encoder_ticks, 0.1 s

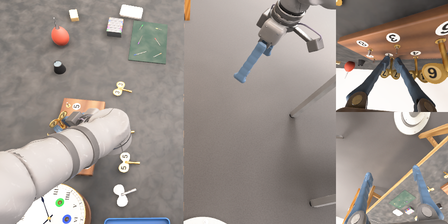R joints 91 35 -87 93 128 -114 70, 563 -162 189, 0 0 -100, -41 91 0, 124. L joints 98 41 -137 101 -163 76 -78, 629 374 37, 56 42 -71, -59 81 1, 15. Camera 275 297 702, 39 -29 -87, -40 -91 13
3080,2447,1054,3101,3506,754,2850,124,3168,2509,492,3197,189,2917,1163,15

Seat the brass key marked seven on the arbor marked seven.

3080,2447,1054,3101,3506,754,2850,124,3173,2508,488,3208,186,2925,1168,15
